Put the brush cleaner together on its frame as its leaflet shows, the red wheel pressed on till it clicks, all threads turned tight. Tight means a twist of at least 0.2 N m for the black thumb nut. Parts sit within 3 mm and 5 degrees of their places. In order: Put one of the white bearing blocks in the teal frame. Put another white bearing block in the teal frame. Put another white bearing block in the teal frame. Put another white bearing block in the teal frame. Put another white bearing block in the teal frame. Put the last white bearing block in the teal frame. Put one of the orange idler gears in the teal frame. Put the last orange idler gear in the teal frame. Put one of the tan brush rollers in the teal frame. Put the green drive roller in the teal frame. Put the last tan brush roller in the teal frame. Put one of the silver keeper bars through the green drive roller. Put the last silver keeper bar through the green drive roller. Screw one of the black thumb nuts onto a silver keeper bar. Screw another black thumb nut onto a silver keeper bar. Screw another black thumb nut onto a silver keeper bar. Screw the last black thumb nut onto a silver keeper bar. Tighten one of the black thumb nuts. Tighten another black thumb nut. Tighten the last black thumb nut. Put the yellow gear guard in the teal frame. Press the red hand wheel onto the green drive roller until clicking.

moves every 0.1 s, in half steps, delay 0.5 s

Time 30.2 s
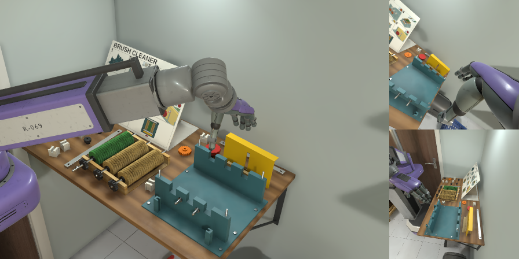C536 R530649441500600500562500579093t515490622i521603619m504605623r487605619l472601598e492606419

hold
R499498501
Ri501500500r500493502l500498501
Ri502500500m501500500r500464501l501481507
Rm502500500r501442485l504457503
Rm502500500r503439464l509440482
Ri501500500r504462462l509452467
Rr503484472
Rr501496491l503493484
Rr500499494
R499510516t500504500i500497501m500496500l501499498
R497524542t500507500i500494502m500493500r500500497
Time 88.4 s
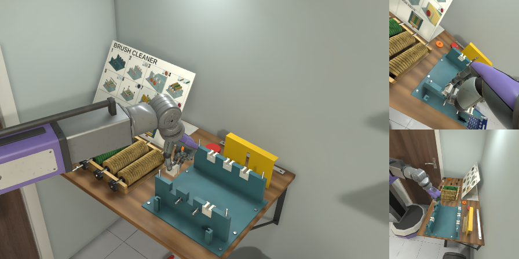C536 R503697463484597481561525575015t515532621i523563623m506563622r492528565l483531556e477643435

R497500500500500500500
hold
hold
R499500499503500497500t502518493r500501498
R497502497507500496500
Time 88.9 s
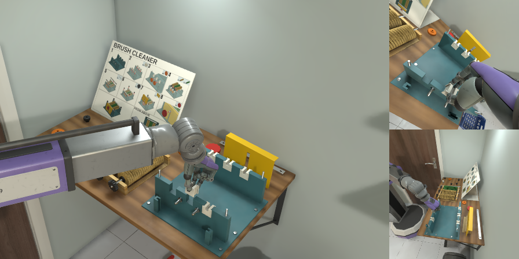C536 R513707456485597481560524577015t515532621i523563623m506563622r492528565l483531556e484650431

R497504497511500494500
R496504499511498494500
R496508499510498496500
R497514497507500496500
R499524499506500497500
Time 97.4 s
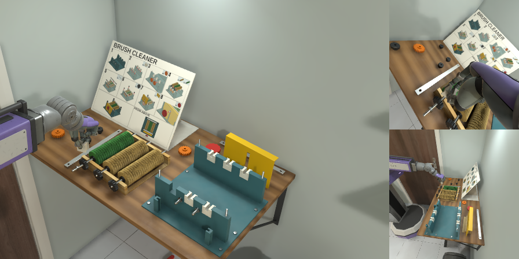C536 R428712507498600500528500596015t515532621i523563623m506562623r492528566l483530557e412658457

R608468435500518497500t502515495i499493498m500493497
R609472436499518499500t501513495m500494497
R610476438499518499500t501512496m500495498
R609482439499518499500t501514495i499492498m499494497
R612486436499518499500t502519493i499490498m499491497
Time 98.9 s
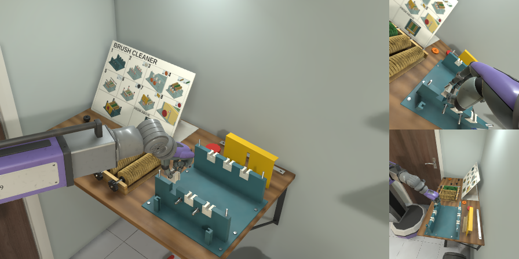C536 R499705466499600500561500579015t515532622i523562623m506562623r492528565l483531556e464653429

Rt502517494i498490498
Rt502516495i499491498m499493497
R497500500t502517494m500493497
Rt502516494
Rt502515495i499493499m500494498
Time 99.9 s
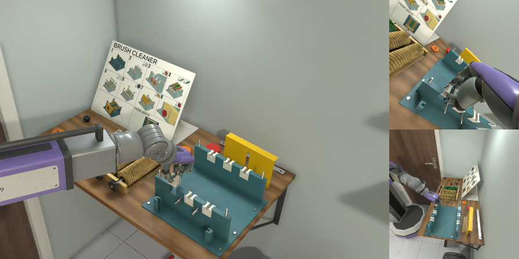C536 R499706466500600500561500579015t515531622i524562623m506562623r492528565l483531556e463654429

R503528500501498504500t502514495m499495498
R501532499i499494498
R499532499
R499530499t502514495i499492498m500494498
R500520500t502518493i498490498m500492497
Rt502519492i498489497m500491496
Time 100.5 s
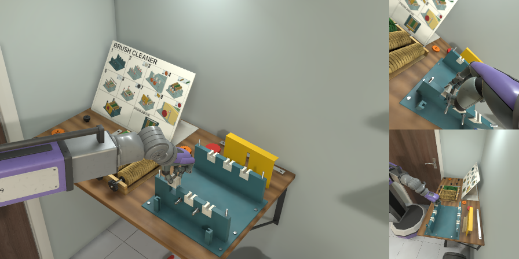C536 R500709466498600501561501579016t515531622i524562623m507562622r492528565l483531556e465657429

Rt503520492
Rt503519493
hold
Rt501510497i499495499m499496499
Rt500500499i500500501m500501500r500500501
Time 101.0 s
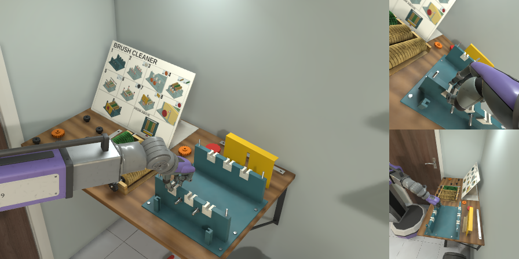C536 R500716466498600501560501580015t515532622i523562623m506562622r492528565l483531556e465662429

Rt500499500r500500499
Ri500501500r500500499
Rt500499500m500501500r500500499
Ri500502500
Rt500496500i500505500m500505500r500500501
Rt500491500i500510500m500509500r500501505l499501504
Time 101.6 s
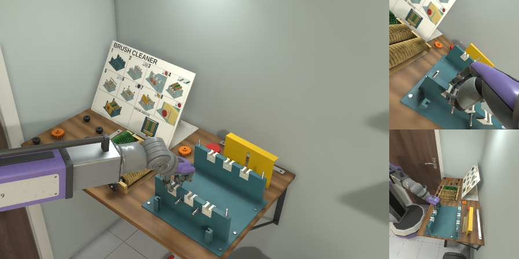C536 R500716466498600501560501580018t515530622i523563623m507563622r492528565l483531557e465662429

Rt500488500i500511500m500512500r500501506l500500505
Rt500489500i500512499m500512500l500500507
Rt500490500i501511500m500512500r499502508l500500510
Rt500493500
Rr499501503
Ri500501500r500501502
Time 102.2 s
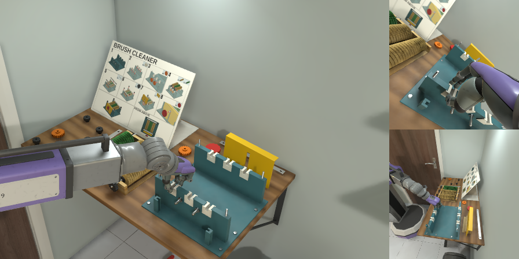C536 R500716466498600501560501580032t515524622i523571623m507570623r492529568l482532559e465662429

R499484499l500501502
R499460499
R501446521
R504452558
R508468593
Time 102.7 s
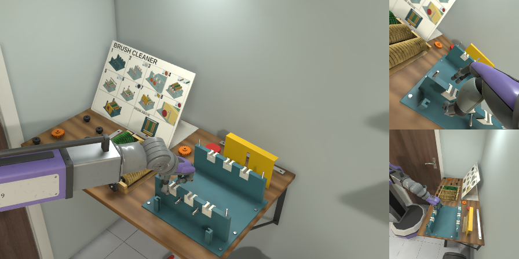C536 R500716466498600501560501580057t515511622i524584623m507584623r491531577l482531569e465662429

R513482615
R513492623500502497500
R511502624
R511510624
R511518624
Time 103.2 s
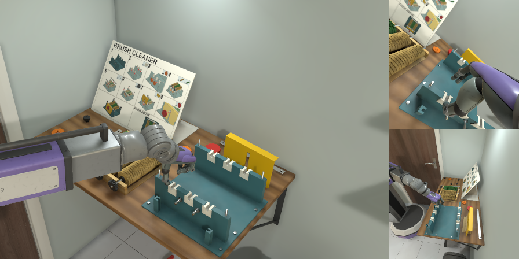C536 R500707473498600501560501580058t515511622i524584623m507584623r491532579l482532570e467654438

R511526622501500499500
R511536619500500497500
R510552609
R508568593
R507578566
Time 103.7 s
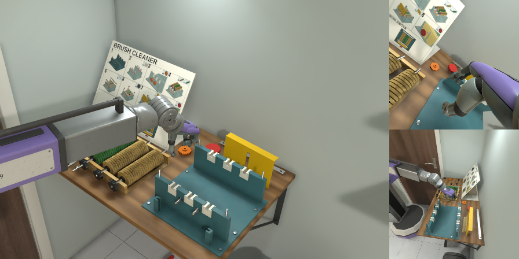C536 R504707505498600500561501579058t515511622i524584623m507584623r491532579l482532570e472655467

R503576537501502499500
R501558510
R500528500
hold
hold
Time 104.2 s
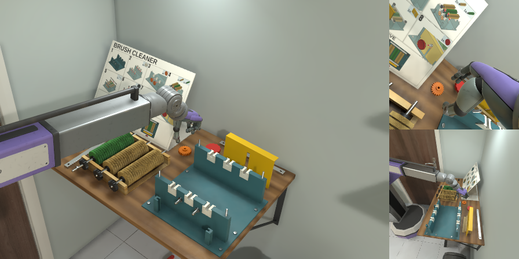C536 R506720532499600499561501579058t515511622i524584623m507584623r491532579l482532570e476667492

hold
hold
R500514497
R499530499501500499500
R499540499
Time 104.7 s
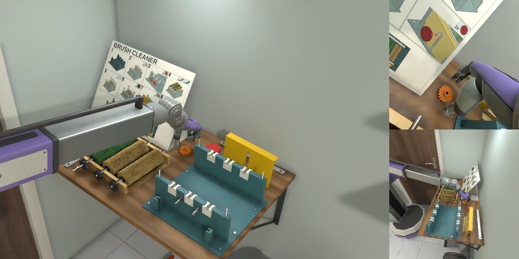C536 R507729535500600500562501579058t515511622i524584623m507584623r491532579l482532570e476674493

R497538497
R500522497
hold
hold
hold
Rt500503500i500499500m500497500
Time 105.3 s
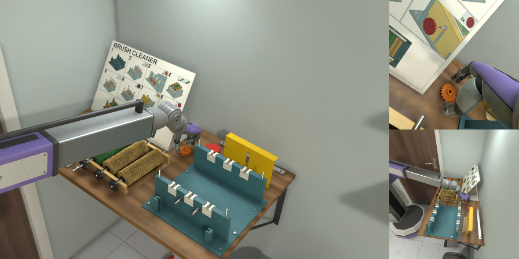C536 R507736535500600500562500579058t515511622i524584623m507584623r491532579l482532570e475681493

Rt500506500i500495500m500493500
Rt500509500i500492500m500490500
Rt500510500i500490500m500489500
Ri500491500m500496500
Rt500497500m499500500
Rt500499499m499497499r500499498
Rt501508498i499494499m500493499r500499496l501499497
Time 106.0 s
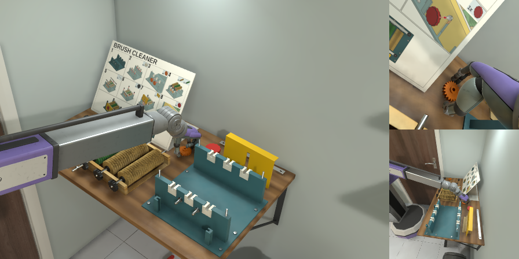C536 R507738535500600500562500579050t515515622i524581623m507580623r491532579l482532570e476682493

Rt501510498m500494499l502499496
Rt501507498i499498499m500497499r500499496
R500484497503502503500t501509498i499497499m500497499r500499496l502500496
R499456496506506506500m500496499r500499496l501499496
R500426489514518514500t501511498i500492499m500492498r500499496l501499496
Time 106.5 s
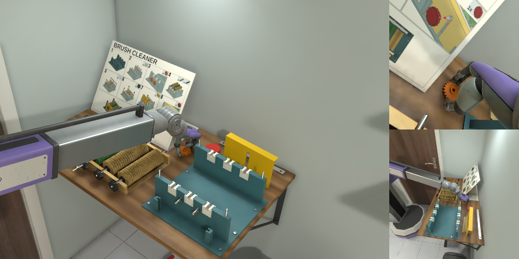C536 R507738535500600500562500579039t515518622i524572623m506573622r491531578l482532570e476682493

R501406482527534524500r500499496l501499496
R501402467534544534500
R499404456537546540500t501514497r500499496l500500498
R497414446537546542500t501516497i499492499m500492498r500499496l500500498
R494422438535548544500t501518496i498491499m500491498r500499496
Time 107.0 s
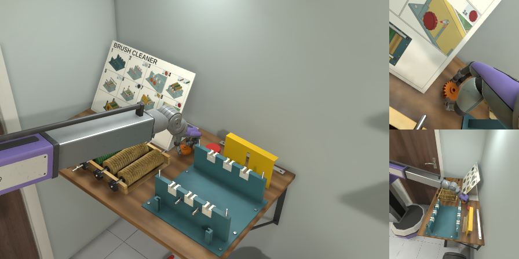C536 R507732535497600503564499577037t515519621i523572623m506572622r492530572l484531563e476676491

R493432431534548545500r500500496l500501499
R492442426533546547500l500501499
R490454422531546548500r500500497
R489460421531544548500
R487466419530544550500t501516496r500500497
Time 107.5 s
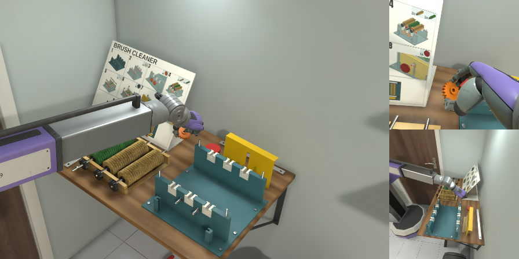C536 R506709527475590537588505547036t515519621i524570623m506571623r492528568l483530558e476661473

R487472417528544551500
R486478415528544551500
R486484415528542551500
R484492417527540552500
R483496418528540554500
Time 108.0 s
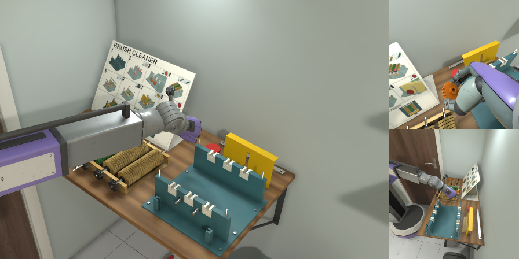C536 R503696509466561571593534515036t515519621i524570623m506571623r492528565l483531557e472656450

R484502417527542555500
R483506418527540555500
R483512421525538554500
R483518421525538557500
R484522422525538557500
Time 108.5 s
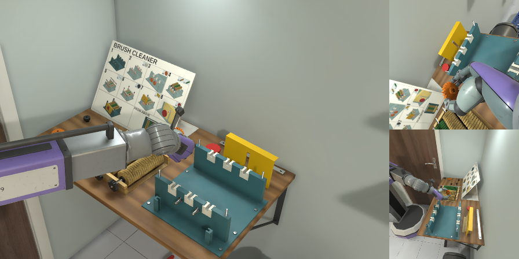C536 R500691489478527594570571496036t515519621i524570623m506571623r492528564l483531556e466657428

R487530425525536557500
R487538428524536558500
R489546435523534559500
R490554442523534559500
R492564449523532559500
